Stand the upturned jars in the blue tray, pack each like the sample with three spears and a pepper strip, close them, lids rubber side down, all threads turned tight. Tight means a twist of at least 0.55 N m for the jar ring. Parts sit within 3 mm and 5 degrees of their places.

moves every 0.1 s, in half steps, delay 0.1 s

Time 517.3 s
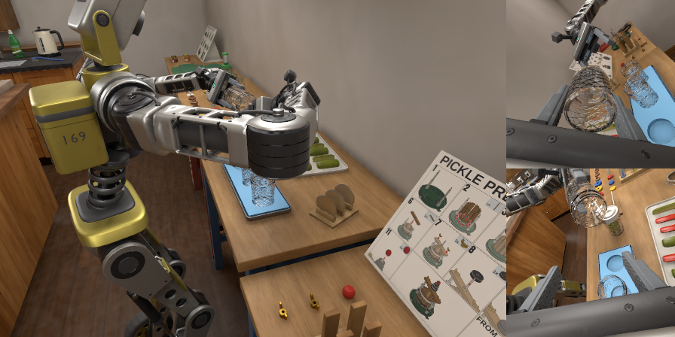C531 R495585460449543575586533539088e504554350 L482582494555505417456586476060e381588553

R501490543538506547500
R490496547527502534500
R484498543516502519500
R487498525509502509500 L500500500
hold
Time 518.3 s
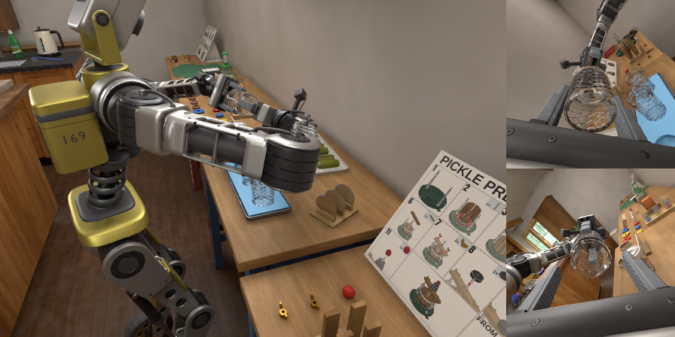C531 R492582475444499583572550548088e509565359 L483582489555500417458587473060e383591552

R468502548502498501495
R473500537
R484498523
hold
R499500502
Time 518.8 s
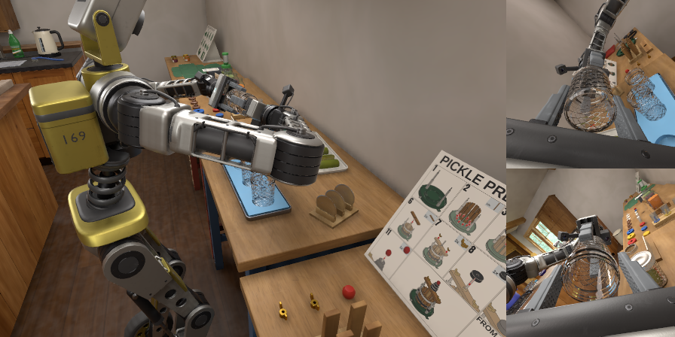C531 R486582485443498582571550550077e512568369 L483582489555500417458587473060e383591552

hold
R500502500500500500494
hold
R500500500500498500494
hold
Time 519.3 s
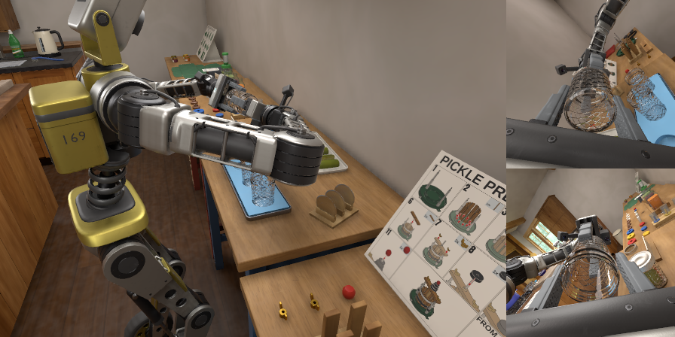C531 R486582485443498582571550550065e513568369 L483582489555500417458587473060e383591552

R500500500500500500494
hold
R500500500500502500494
hold
R500500500500500500500
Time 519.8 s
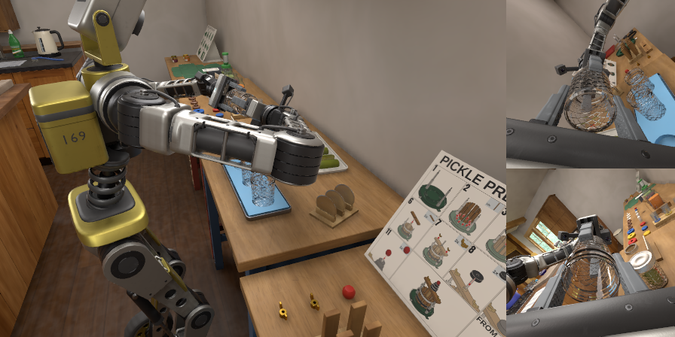C531 R486582485443498582571550550062e512568369 L483582489555500416458587473060e383591552

hold
R500500500
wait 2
R500500500500500500490 L500500500498500499528
hold
L500500500500500500500
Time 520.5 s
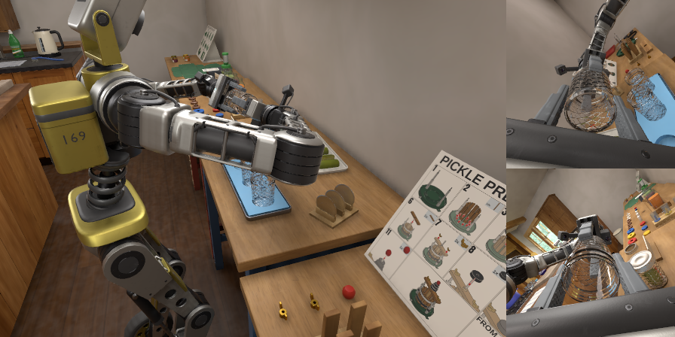C531 R486582485443498582571550550062e513568369 L483582489555500416458587473078e383591551

L500500500
L489500515
L472500542
R502498497 L458500566499498512500
R506498492 L448500579499492532500
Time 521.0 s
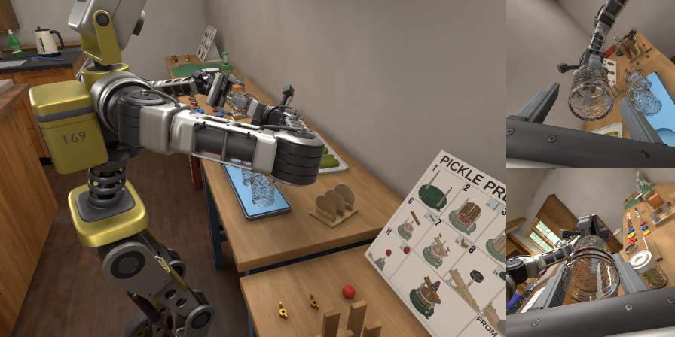C531 R486582485443498582571550550062e512568369 L479582495555501417457586472088e379590552

R513496482496500495500 L448500579499486553500
R518488471487500483500e496450475 L452498574497480569500
R514484471475498470500 L454500573495472575500
R501488481466496458500 L454502573495466575500
R491506496462494450500 L456502572494462573460
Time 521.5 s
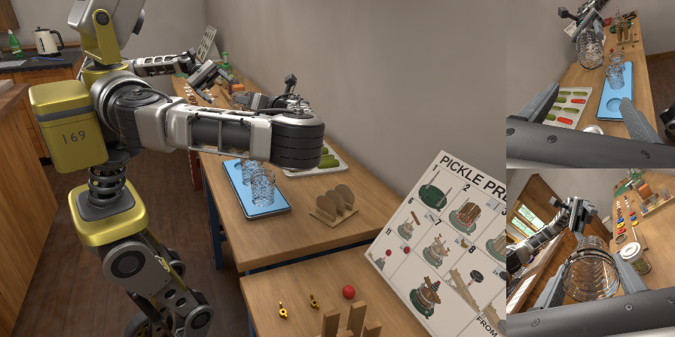C531 R489580479444519580578544544062e512558364 L465582516561533428424549458088e361571555

R486530509460492449500 L456502572494456570460
R487546515459492451500e494392570 L454504573495450565465
R488552513459490451500 L454504573497444562500
R490552510458486452500 L456504572497440559500
R494552508457486454500 L456504572497436555500
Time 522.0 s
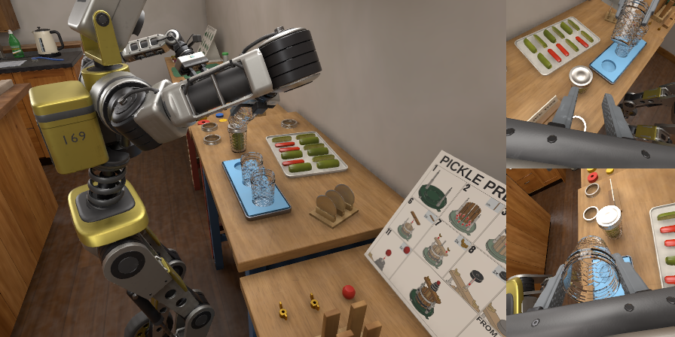C531 R485592481462576553590517541062e508525385 L451583539555572457442496419035e352560553

R496554505456484456500 L456506572499432549500
R495554504454482457500 L456508572503428544500
R495556504455482460500e448470623 L456510572506426539500
R496558505455482463500e449492621 L456512572508424533500
R496562502464486471500e465516600 L456516572509424529500
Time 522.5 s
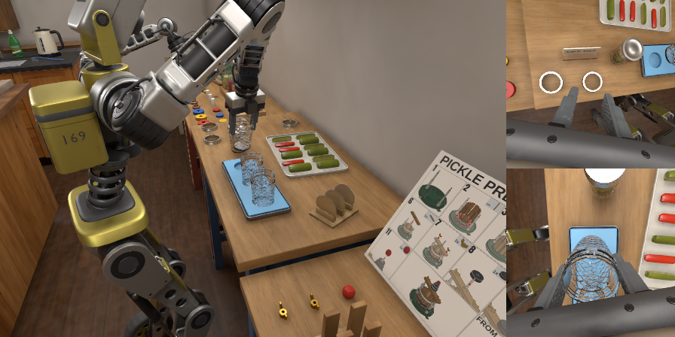C531 R484606482490598514586502550062e498512411 L440585557541591490504487401035e350558553

R496564502481492486500e494538563 L456518572512426524500
R497550500494496495500e513540529 L460526562513440517500
R500522500 L467534553509466509500
R500502500500500500500 L476532537503486502500
L488516516
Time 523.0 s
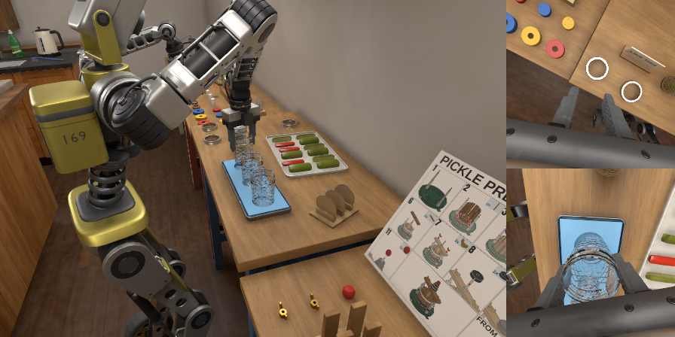C531 R484618483500600500583500555062e495519427 L429592574524596515554500416035e348558552

L499502502500500500500
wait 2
L500500500
R500500500
R498506499
R497514498499500502500
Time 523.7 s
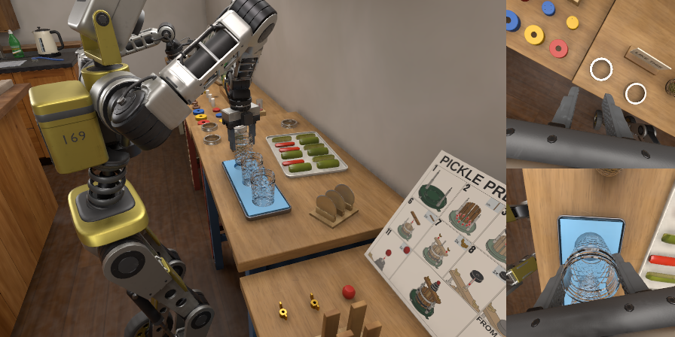C531 R484618483500600500583500555062e495519427 L429593575524596516555500416035e347558551

R497520498e513522502
R500524500e520528500
R500522500500500503500
R499516502
hold
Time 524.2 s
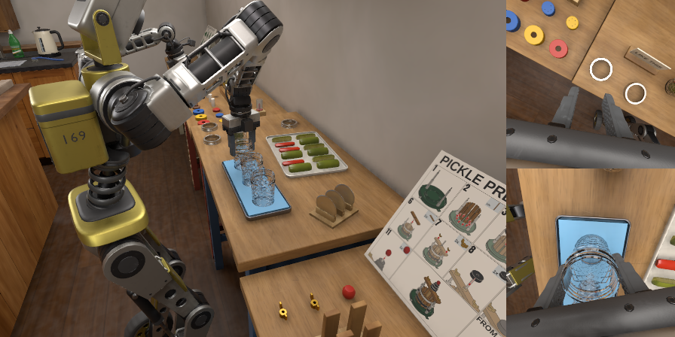C531 R484624482498600499584502555062e498524428 L429593575524596516555500416035e347557551

hold
R498502499
hold
R500504500500500500522
hold
hold
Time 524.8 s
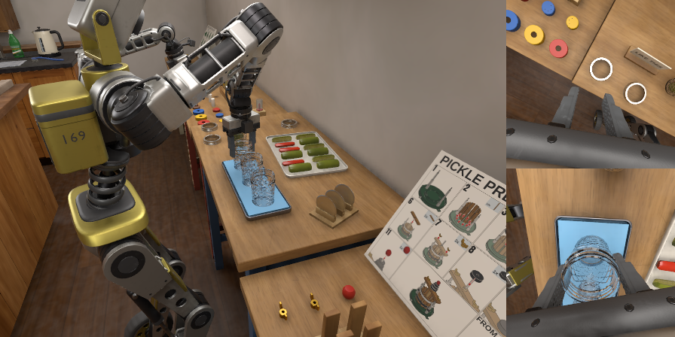C531 R483625483498600499583502555080e498524428 L429593575524596516555500416035e347557551

hold
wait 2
R500494500
R500466500
R504436501501504498500
R526424509501522496500
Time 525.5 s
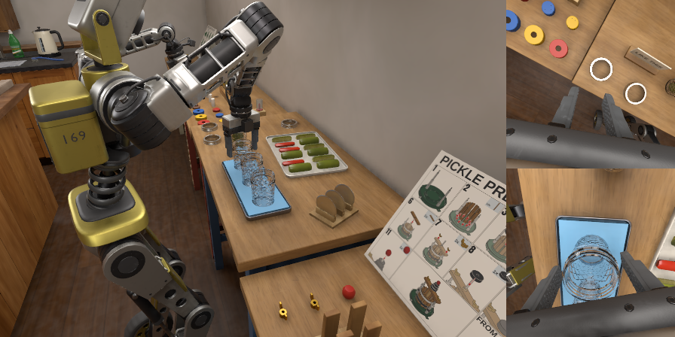C531 R483622483498600499583502555084e498523427 L429593575524596515555500416035e347558551

R550430519503544492500
R575454529505568486500e496490492
R590478536507586483500e510520503
R596494538512592484500e521538508
R599504537516594485460e519540514
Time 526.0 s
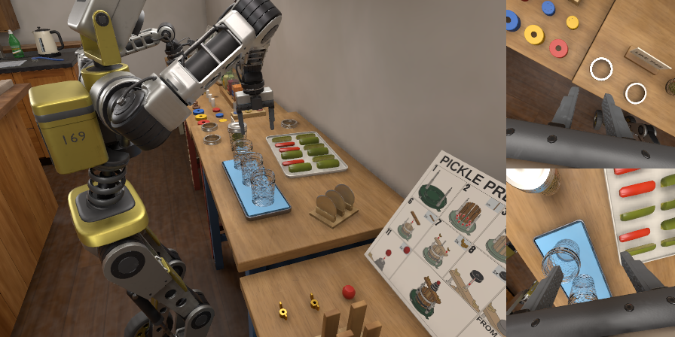C531 R502606490510599502599490499084e499522424 L429593575524596516555500416035e347558551

R597512536519594484460e516544519
R596520538522594484460e512550521
R593530538526592484500e510556524
R589540534531590485500e509562529
R581556531529582487500e506574529
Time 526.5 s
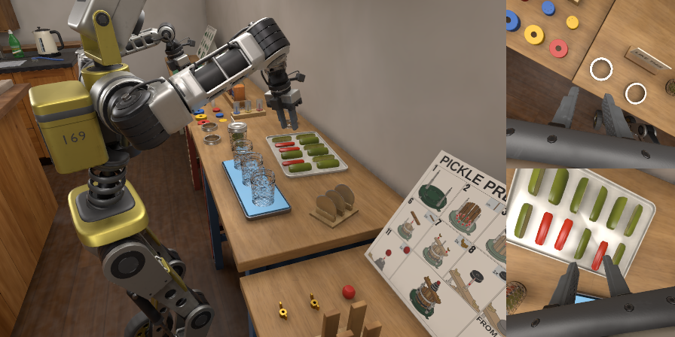C531 R526611499526596505565486425036e502533429 L429593575524596516555500416035e347558551

R569572528527568490500e501580533
R548578520517540493500e496572526
R528570513506514495500
R510542507
hold
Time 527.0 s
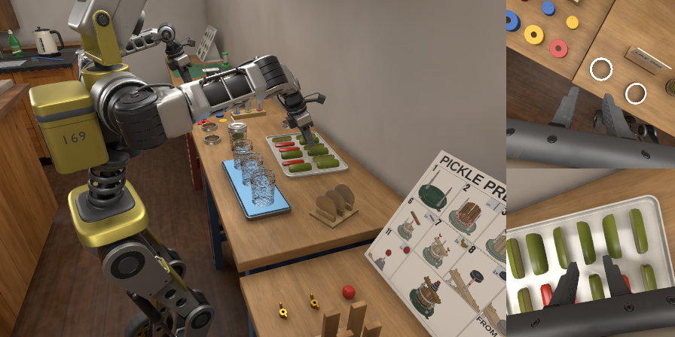C531 R543629504536593507519500402036e502553436 L429593575524596516555500416035e347558551

R500500500
hold
R500504500502500501497
R499522502
R499540502500498500497e500534503
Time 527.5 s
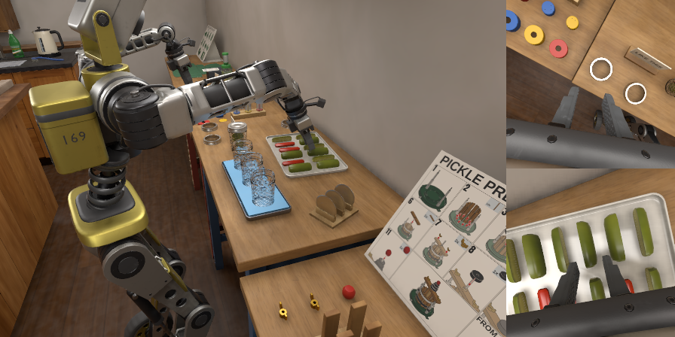C531 R543631505537593507519500402033e502554437 L429593575524596516555500416035e347558551

R499538502e498532499
R500526500500500500497e498522499
R500512500
R500504500500500500497
hold
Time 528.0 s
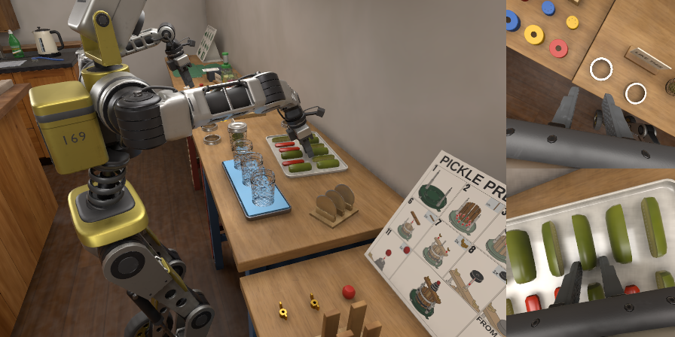C531 R543638505537593507520500402027e501560437 L429593575524596516555500416035e347558551

R500500500500500500497
hold
R500500500500500500497
hold
R500500500500500500497
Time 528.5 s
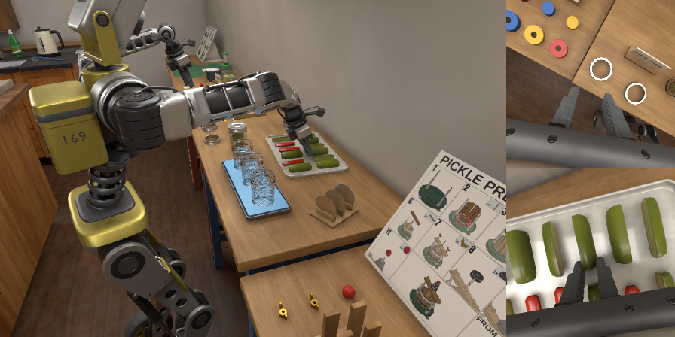C531 R543638505537593507520500402018e501560437 L429593575524596516555500416035e347558551

hold
R500498500
R500478500
R500450500503502502500
R494422498509506514500
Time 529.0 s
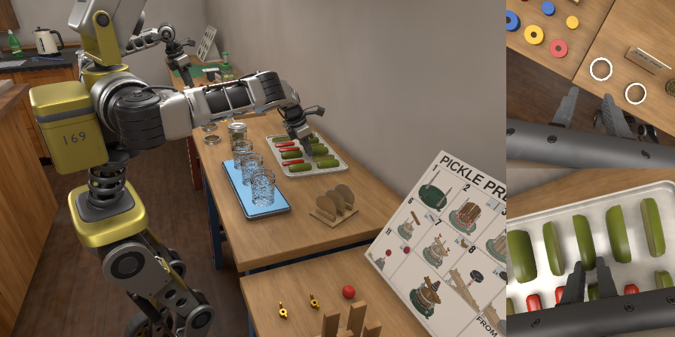C531 R543636505537593507520500402017e502559437 L429593575524596515555500416035e347558551

R486406495517510532500
R478402489522516545500
R467406484525518555500
R454412479524518562500
R443420476520520564500
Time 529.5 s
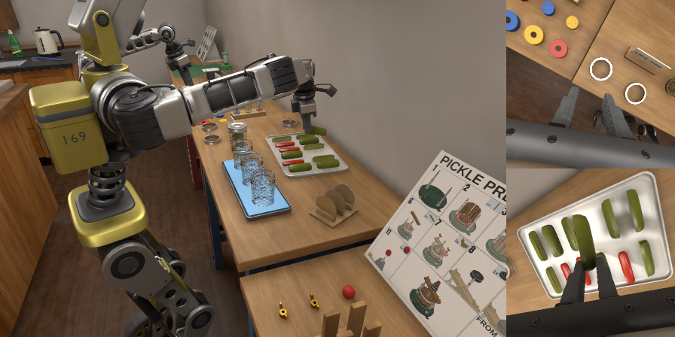C531 R538612503507598521505520402017e509548424 L429593575524596515555500416035e347558551

R431434470516520563500
R423446467513518564500
R417456462511516567500
R412466461507514569500
R408476460502512568500e511536437
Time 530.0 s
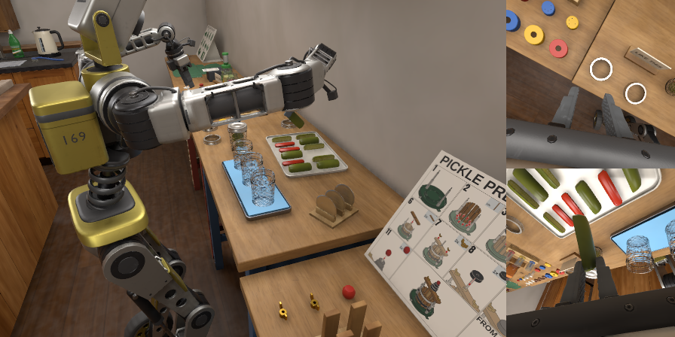C531 R518594494457582539472528408017e515550406 L429593575524596515555500416035e347558551

R406486459500508569500e508542441
R406496456499506566500
R407504458497504559500
R420514464496502539500
R436518473499500519500
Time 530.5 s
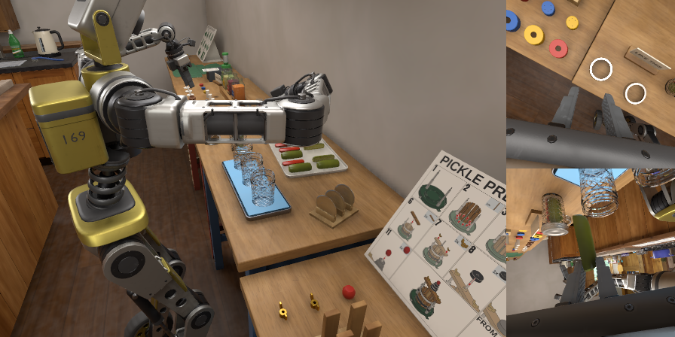C531 R493591483421543544453505412017e517562389 L429593575524596515555500416035e347558551

R463512483
R489506495
hold
hold
R498504499
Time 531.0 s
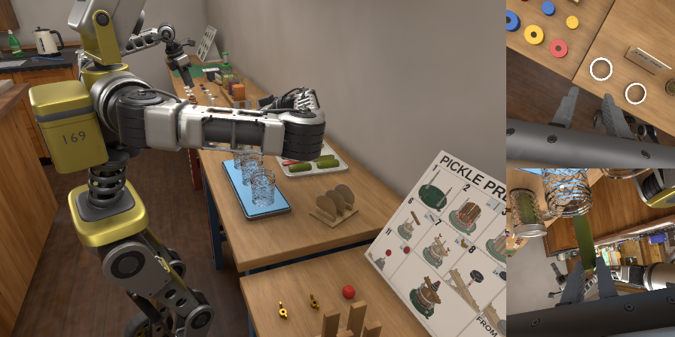C531 R484593479418537544453501412017e516565384 L429593575524596515555500416035e347558551

R497510500
R499528502
R500546500
R500562500
R500570500498500499500
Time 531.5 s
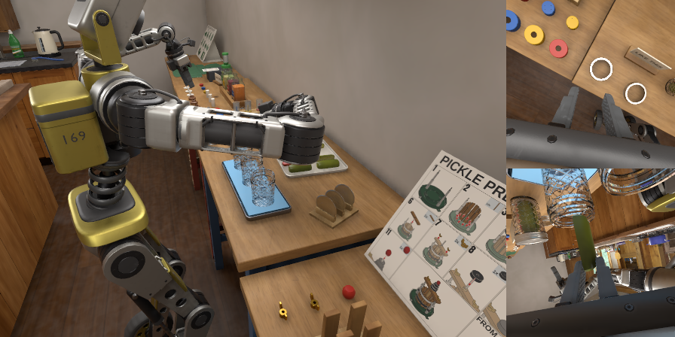C531 R484599479418537544453501412017e516568385 L429593575524596516555500416035e347558551

R500556500
R500534500
R500516500
hold
hold
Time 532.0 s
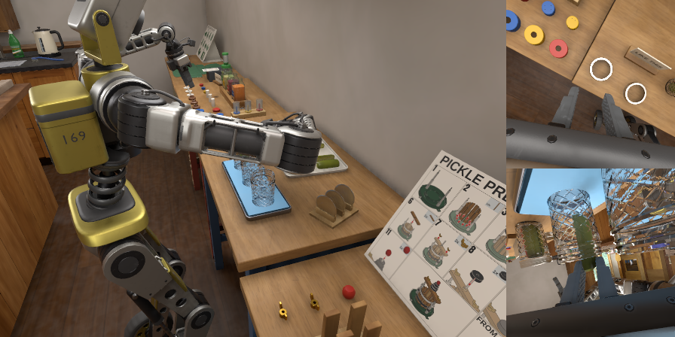C531 R484612479418537543453500412017e515573387 L429593575524596516555500416035e347558551

hold
R500500500500500500511
hold
hold
hold
